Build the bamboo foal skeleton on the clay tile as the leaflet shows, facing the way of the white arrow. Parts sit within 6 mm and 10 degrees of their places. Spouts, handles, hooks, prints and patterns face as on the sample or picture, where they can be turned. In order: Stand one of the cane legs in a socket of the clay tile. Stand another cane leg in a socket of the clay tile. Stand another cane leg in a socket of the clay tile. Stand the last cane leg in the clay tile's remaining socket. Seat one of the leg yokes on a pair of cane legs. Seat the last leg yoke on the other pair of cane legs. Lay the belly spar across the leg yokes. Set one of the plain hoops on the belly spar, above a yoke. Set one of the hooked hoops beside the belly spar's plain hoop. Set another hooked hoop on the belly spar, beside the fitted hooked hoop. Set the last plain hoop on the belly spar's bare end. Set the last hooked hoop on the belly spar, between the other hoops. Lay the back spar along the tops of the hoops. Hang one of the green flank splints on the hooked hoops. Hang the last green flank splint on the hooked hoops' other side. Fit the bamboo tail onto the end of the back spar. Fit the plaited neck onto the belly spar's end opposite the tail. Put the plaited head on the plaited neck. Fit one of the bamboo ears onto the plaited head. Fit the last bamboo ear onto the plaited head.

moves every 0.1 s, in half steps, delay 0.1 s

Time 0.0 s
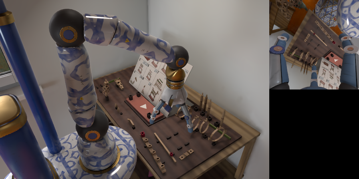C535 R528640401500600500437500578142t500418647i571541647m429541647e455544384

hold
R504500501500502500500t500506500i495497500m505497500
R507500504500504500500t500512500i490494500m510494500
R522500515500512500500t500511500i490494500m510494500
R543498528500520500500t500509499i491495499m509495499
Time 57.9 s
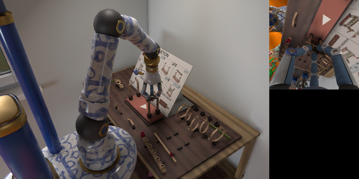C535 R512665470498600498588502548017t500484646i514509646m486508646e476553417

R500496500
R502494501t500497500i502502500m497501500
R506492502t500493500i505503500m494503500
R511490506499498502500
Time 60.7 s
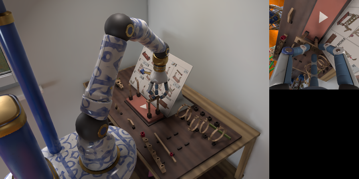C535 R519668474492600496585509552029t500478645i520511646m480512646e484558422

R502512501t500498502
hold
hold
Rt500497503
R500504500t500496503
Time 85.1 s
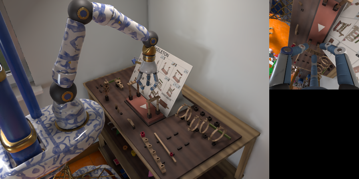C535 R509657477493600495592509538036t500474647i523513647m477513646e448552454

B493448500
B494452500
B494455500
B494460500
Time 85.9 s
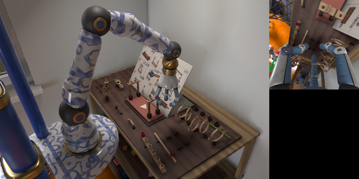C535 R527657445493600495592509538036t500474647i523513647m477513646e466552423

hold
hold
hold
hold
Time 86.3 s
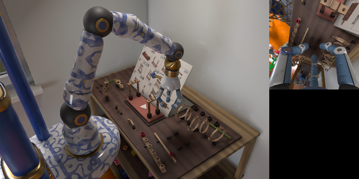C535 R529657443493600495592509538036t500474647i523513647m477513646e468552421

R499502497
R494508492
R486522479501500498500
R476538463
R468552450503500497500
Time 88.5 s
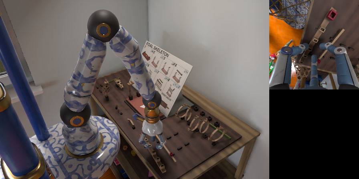C535 R508689412500600500592500539036t500474647i523513647m477513646e473552412

R500540500
R500544500
R501538498t500503500i498499500m502499500
R500526500t500505500i496498500m504498500
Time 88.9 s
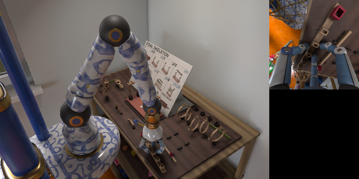C535 R508698412500600500592500539036t500474647i523513647m477513646e481557412

R500514500t500505500
Rt500505500i496498500m504498500
Rt500505500i496497500m504498500
Rt500505500i496497500m504497500
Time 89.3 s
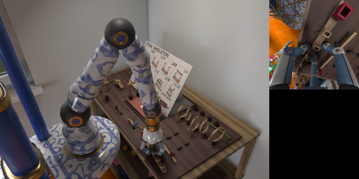C535 R508700412500600500592500539026t500480647i519511647m481511646e484559412

Rt500499500i500499500m504497500
Rt500499499i501500499m504497500
Rm505496499
Rt500502499i499499499m501499499
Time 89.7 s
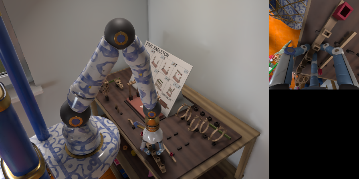C535 R508700412500600500592500539024t500479647i518511647m485510647e484559412

Rt500506498i494497498m504497498
Rt500509497i490494496m507495496
Rt500509496i490494496m508494495
Ri494494497m507493495
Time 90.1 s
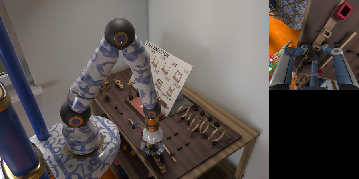C535 R508700412500600500592500539018t500480647i513509645m488509646e484559412

Rt500509496i497495498m505493497
Rt500508497i496495497m505494497
hold
hold
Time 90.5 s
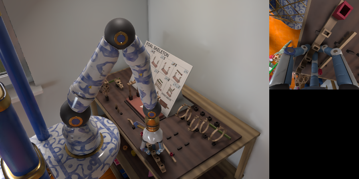C535 R508700412500600500592500539016t500480646i511509644m490509645e484559412

R500496500
R500486500
R500466500500498500500
R500446500500496500500
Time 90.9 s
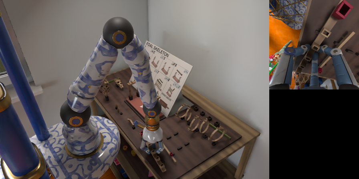C535 R508699412500600500592500539015t500480647i511508644m490508645e483558412

R497424503500486500500
R498410508500474500500
R498402512500466500500
R499402516498462499500
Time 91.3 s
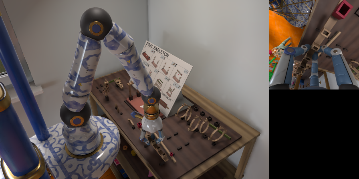C535 R508682413501600500586499551015t500480647i511508644m490508645e468550410

R497404524498460499500
R497410530500460500500
R496428534500460500500
R497450535500460500500
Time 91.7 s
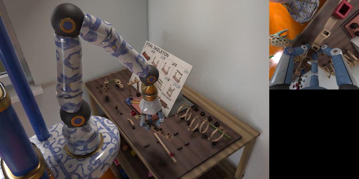C535 R508663418502600500569498573015t500480647i511508644m490508645e449544405

R497474537500460500500
R497488537500462500500
R497498537500462500500
R497500537500462500500
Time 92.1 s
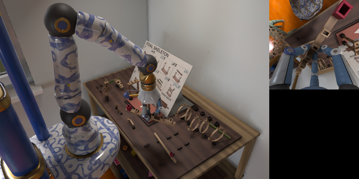C535 R507657426502600500545499589015t500480647i511508644m490508645e444544404

R497500537500460500500
R497498537500460500500
R496500534500462500500
R496500534500462500500
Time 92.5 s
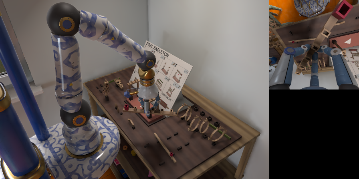C535 R506657434502600500518499598015t500480647i511508644m490508645e446544406

R496500534500462500500
R497500537501462498500
R497500537501462498500
R496498534500462500500
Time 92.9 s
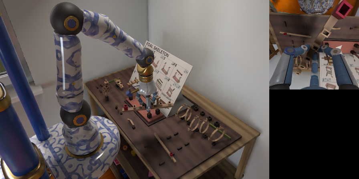C535 R505658441503600501490499599015t500480647i511508644m490508645e447544408

R496498534500462500500
R497500537500462500500
R497500537501462498500
R497500535501462498500
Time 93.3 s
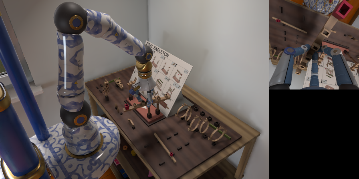C535 R504658449502600501463500593015t500480647i511508644m490508645e449545410

R496498534498462499500
R496500534498462499500
R497500537500460500500
R497500535500462500500
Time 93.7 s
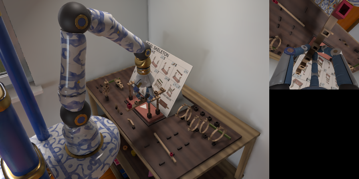C535 R504658457503600501438501579015t500480647i511508644m490508645e451546413

R497498537501462498500
R495498536499462497500
R495500536498462499500
R497500535500462500500
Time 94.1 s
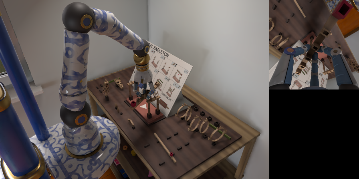C535 R503658464503600501419502558015t500480647i511508644m490508645e454546416

R497500535500460500500
R496498534499460497500
R495500536499462497500
R497500537500462500500
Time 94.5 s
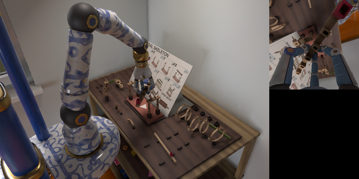C535 R502658472504600501405503532015t500480647i511508644m490508645e456548419

R497500535500462500500
R497500535498462499500
R496498534498462499500
R495498536498462499500
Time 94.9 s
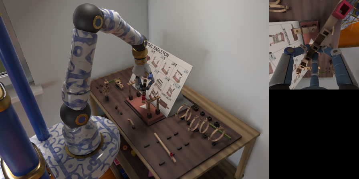C535 R501658479503600501400503505015t500480647i511508644m490508645e459549422

R497500535499462497500
R496500532501462498500
R497500530500462500500
R499500525498462499500
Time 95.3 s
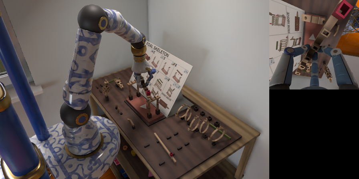C535 R500658486504600501402504480015t500480647i511508644m490508645e462551426

R498512518498462499500
R498520514498466499500
R500524508500474500500
R501518504500484500500
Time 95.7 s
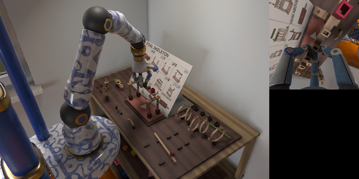C535 R500661491504600501412504452015t500480647i511508644m490508645e465553428

R501510498
R500504500501498498500
hold
R500498500500500500500
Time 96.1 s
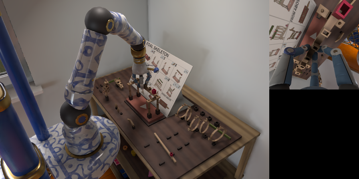C535 R500663491505600501415504448015t500480647i511508644m490508645e467554429

hold
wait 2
R498502499
R498504499
R498506499503500499500
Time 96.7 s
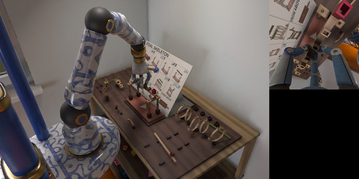C535 R500663491504600501415504448015t500480647i511508644m490508645e467554429

R497506501505500497500
R496508501506500495500
R496510501505500497500
R497510501504500499500
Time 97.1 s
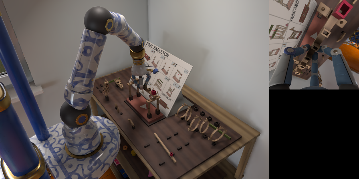C535 R499664491506600503415507448015t500480647i511508644m490508645e466554429

R498510499
R500510500
R500510500
R500510500
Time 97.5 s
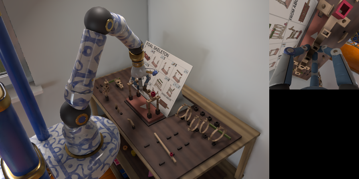C535 R499667491506600505415508448015t500480647i511508644m490508645e466554429

R500508500
R500506500
hold
hold
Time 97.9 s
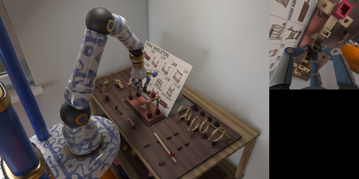C535 R499668491506600505415508448015t500480647i511508644m490508645e467554430

R500502500
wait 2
Rt500505498i499498499m502497498
R500500500t500499500i500500501m500500501
Ri501500500m499500500
R500498500t500498500i502501500m498501500
Rt500498500i503501500m497501500
Rt500498500i503501500m497501500
Rt500498500m497501500
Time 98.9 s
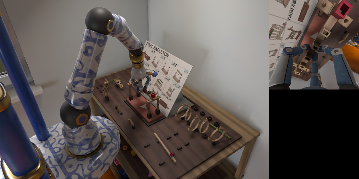C535 R499668491506600505415508448020t500477647i513510644m488510645e467554430

Rt500499500i504501501m494502501
Ri505502502m494502502
R501494498i505502502m494501501
R499486497t500504500i501500502m500498501
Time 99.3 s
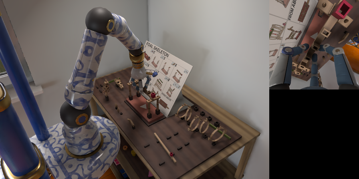C535 R499668491506600505415508448028t500475647i517511645m483512646e467554430

R497466497t500504499i499498500m503497499
R496448499500502500500t500511495i488492494m513492494
R499440497500512500500t500519491i478486487m523487487
R504444495502520501500t500517492i479488487m521488487
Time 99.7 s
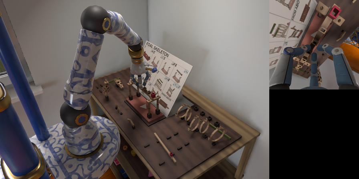C535 R498660491507600505414509449013t500484644i512507643m489506643e464552427

R509460492501530503500t500493504i507504505m493504505
R516478488501536503500t500490506i510507507m489508507
R521492486501538503500i510507506
R527498479501538503500
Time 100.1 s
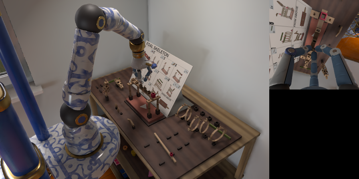C535 R501653489507600505405508470015t500483646i513507645m488507645e461550424

R533500477501538503500t500499500
R535500475501538503500
R536500473501538503500
R536500473501538503500
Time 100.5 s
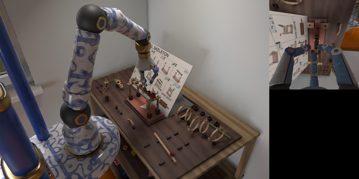C535 R508653484506600504400506498022t500481647i516509647m484510647e462550423

R536500473501538503500
R536500473502538501500
R536500473502538501500
R536500473501538503500
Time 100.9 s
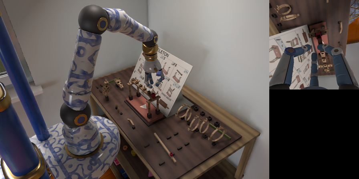C535 R515653478506600504403504526022t500481647i516509647m484510647e464551422

R536500473501540503500
R536500473499540502500
R534500473500538500500
R536500473502538501500
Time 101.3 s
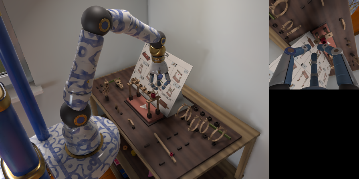C535 R523653473505600503415503552022t500481647i516509647m484510647e466551422

R536498473502538501500
R536498473499538502500
R536500473499538502500
R536500473501538503500
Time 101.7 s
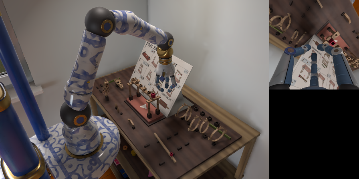C535 R530653467504600502432501574022t500481647i516509647m484510647e469552422

R536500473502538501500
R536500473500538500500
R536500473500538500500
R538500474499538502500
